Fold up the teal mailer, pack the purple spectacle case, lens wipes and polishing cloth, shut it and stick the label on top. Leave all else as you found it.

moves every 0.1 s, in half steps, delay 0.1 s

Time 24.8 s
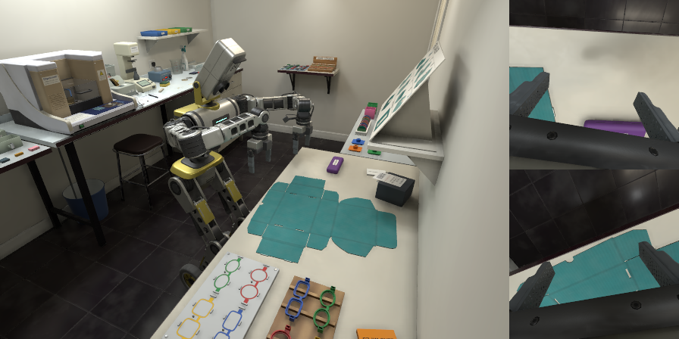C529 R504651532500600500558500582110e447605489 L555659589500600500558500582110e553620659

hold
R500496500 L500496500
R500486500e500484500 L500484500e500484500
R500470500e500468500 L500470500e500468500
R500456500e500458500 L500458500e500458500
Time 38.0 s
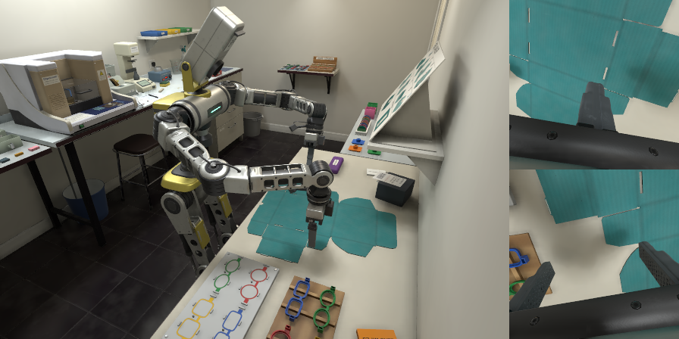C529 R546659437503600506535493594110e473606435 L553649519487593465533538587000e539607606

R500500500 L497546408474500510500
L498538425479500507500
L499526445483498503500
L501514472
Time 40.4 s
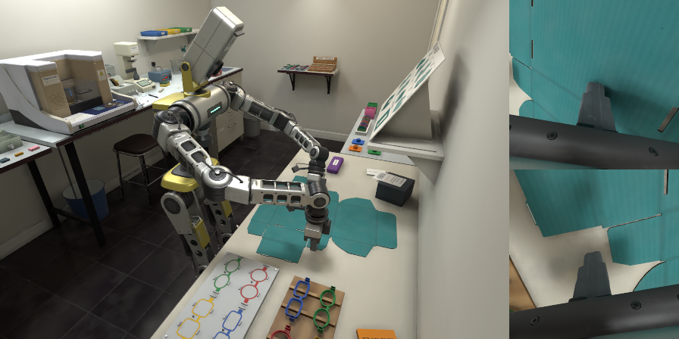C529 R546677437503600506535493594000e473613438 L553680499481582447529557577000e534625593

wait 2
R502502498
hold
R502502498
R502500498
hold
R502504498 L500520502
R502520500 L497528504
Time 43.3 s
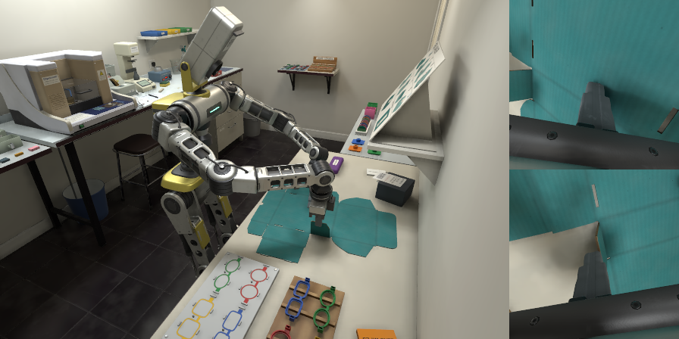C529 R553664457507598516534482592000e479611442 L553681499481581445529558576000e533626593

R520530550506500499500
R520538548
R523536544
R520538538
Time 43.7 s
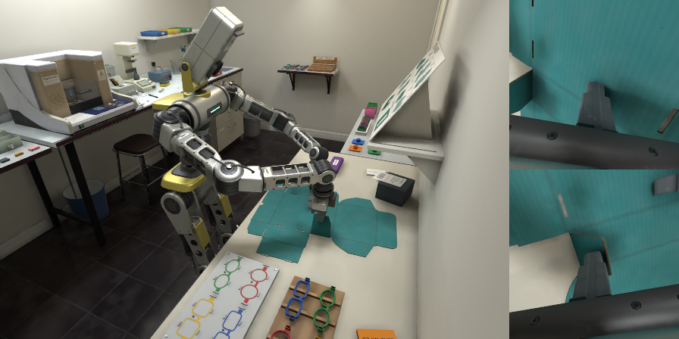C529 R557670468507598519534480592000e482614447 L553681499481581445529558576000e533626593

R515544531
R511548520
R508548513
R505538505
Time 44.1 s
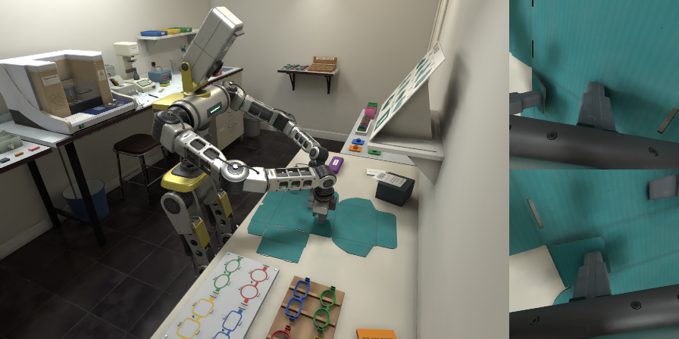C529 R559679473507598519534480592000e485617453 L553681499481581445529558576000e533626593

R500518500 L495538505
R482484497 L491540507
R458448499502500502510 L487544508
R433440515 L486544510
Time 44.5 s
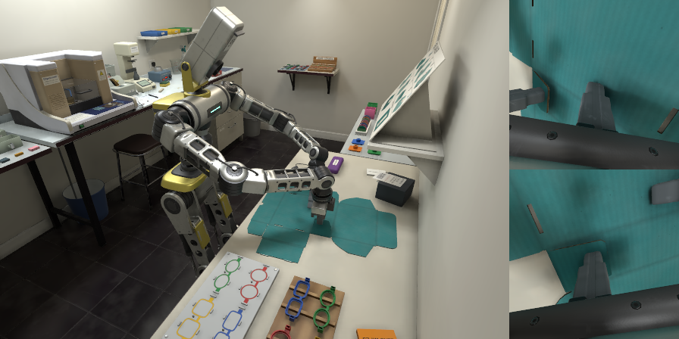C529 R557677473507598519534480592000e483617451 L553681499481581445529558576000e533626593

R415458535500500500510
R407480549e441514454
R404490555502500502509
R405496557502500502500
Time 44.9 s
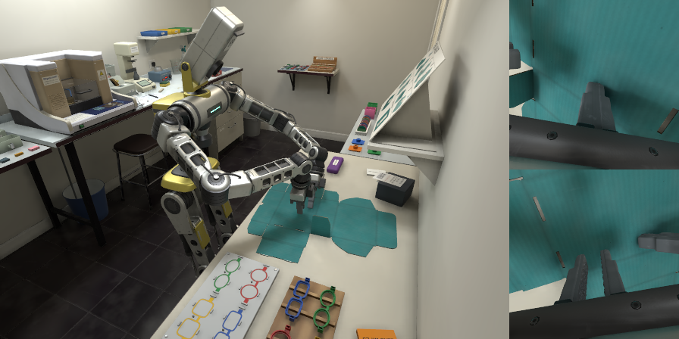C529 R536668483508598519534480592028e469618437 L553681499482581444529558576000e533626594

R407498560498500502509
R410502564493502505500
R416506569487502508509
R423512574480504511500
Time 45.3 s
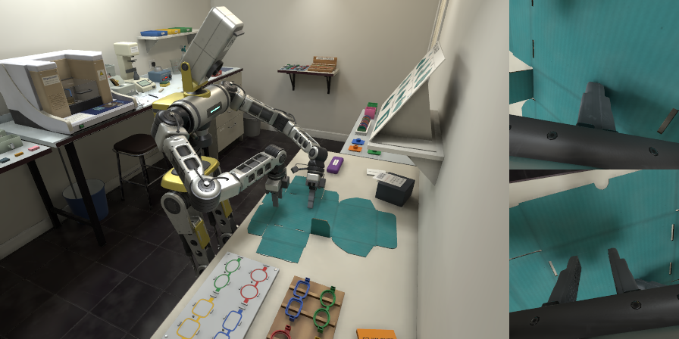C529 R516668496505599513536486592046e465620435 L553681499482581444529558576000e533626594

R428518577476506510504
R440532579480506509500
R453544573487504508500
R472532544493502505500
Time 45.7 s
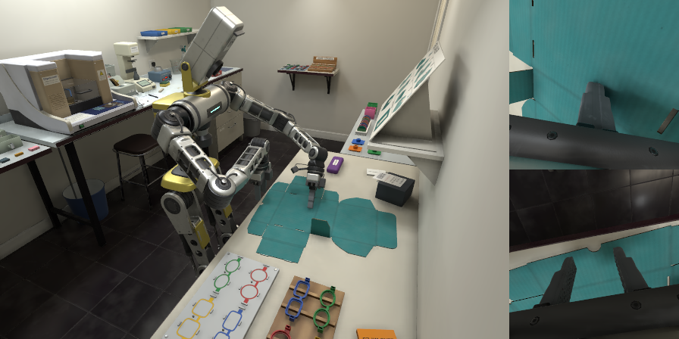C529 R503673511500600499539500592050e473625444 L553681499482581444529559576000e533626594

R491512515
hold
hold
hold
hold
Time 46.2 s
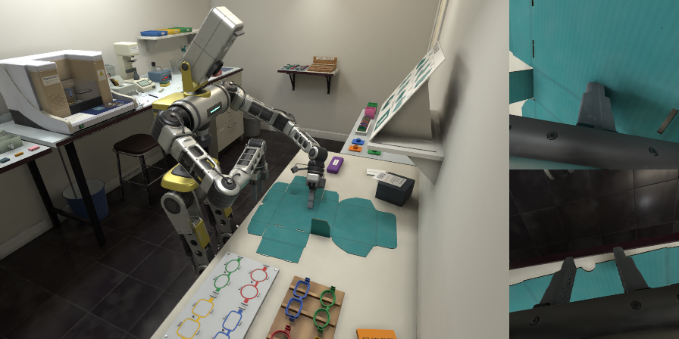C529 R501676515499600498540503592050e476628449 L553681499482581444529559576000e533626594

R504502499
hold
R504502499
R502502498
hold
R502504498
R507520497
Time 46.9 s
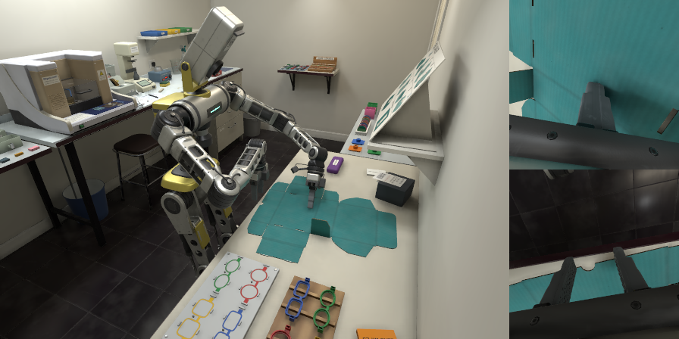C529 R501676515499600498540503592050e476628449 L553681499482581444529559576000e533626594

R509536495
R509532495e491516505
R509518497
R511508498
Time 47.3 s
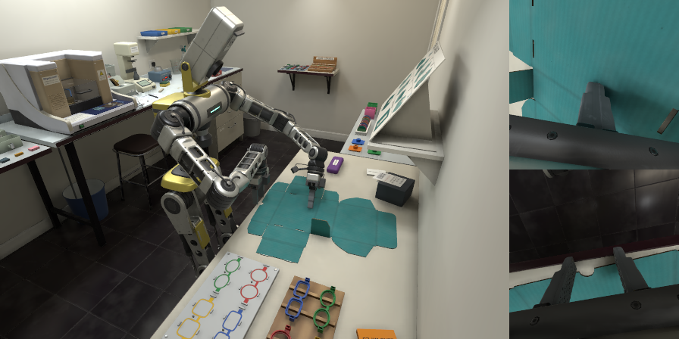C529 R502682514499600497540503592050e474630450 L553681499482581444529559576000e533626594

R513504494
R522504491
R524504490500502500500
R526502488505504497500
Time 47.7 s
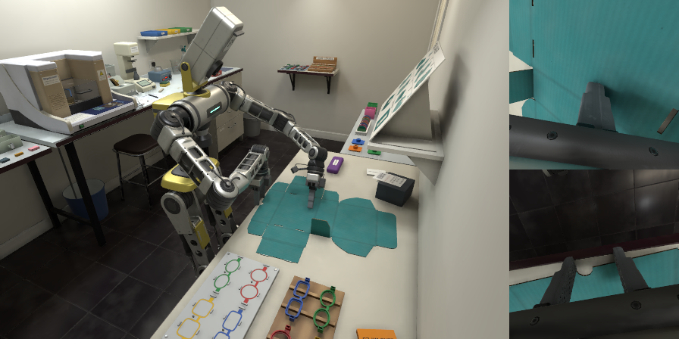C529 R503682514498600498539502592049e475630450 L553681499482581444529558576000e533626594

R526502488510506491500
R526500488510506488500
R528498488510504488500
R528500488506500487500
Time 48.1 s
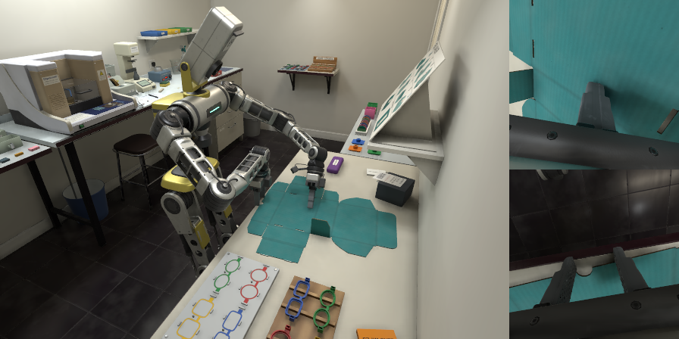C529 R503682514499600505538496592049e472630447 L553681499483581444529558576000e533626594

R529500487501496484500
R529500487498494475500
R528498488498492465500
R526496490497494459500
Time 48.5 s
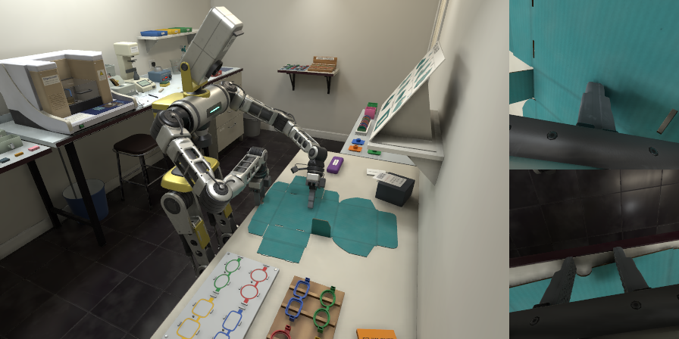C529 R504681514508599508533490594050e469629444 L553681499483581444529558576000e533626594

R528494490495496455496
R532490489495496455500
R536484490497496457482
R542470481503494468500
